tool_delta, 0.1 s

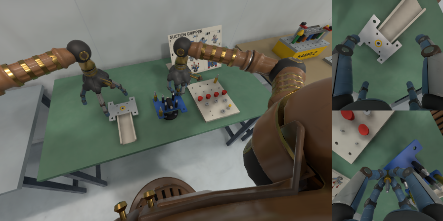R 72 641 570, 0 100 0, -95 0 -30, 14, tips 0 -17 177, 17 0 177, 0 17 178, -16 0 176. L -333 607 488, 0 100 0, 30 0 -95, 195, tips 0 110 179, 110 0 179, 0 -110 179, -110 0 179. Camera 769, 0 83 55, 100 0 0

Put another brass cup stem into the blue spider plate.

R500501504500500500486t500516490i477500486m501478486r521499486 L500500500t500500500i500501500m500500500r500500500
